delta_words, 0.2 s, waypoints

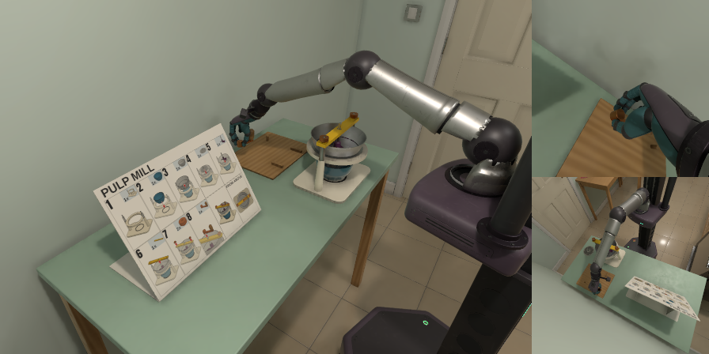R -86 636 1180, 0 100 0, -82 0 57, 15, tips 15 32 124, 24 63 126, 6 62 125, -10 41 58, -21 40 53. Base. Camera 719, 1 56 83, 100 -1 0

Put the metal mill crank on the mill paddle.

R up 3 near 1 tipaway 0 close 15t502515495i499489496m500492497r500500498l500501498 B500500500
